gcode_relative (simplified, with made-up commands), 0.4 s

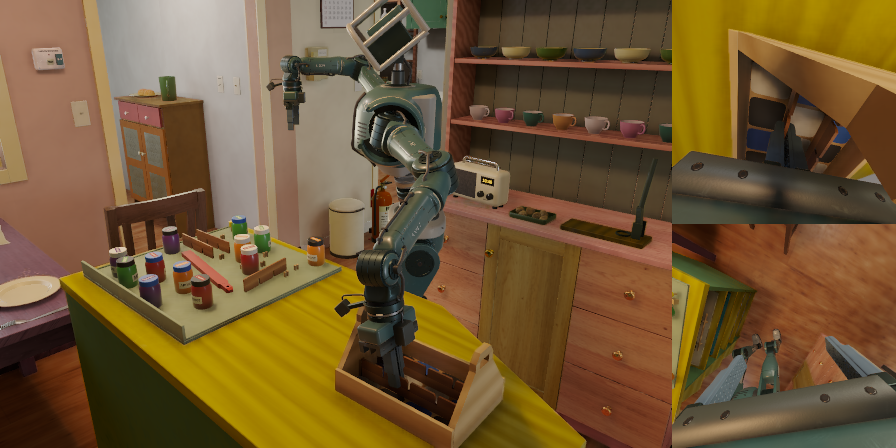R 399 -310 302, 0 0 -100, 0 -100 0, 110. L 31 810 37, -17 12 -98, -60 -80 0, 3. Base. Camera 54 1612 624, 9 -93 -34, -100 -10 -1

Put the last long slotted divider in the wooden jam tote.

T2 G91 G1 X0.6 Y0.0 Z-0.4 A0.0 B-0.1 C0.0 S14.4
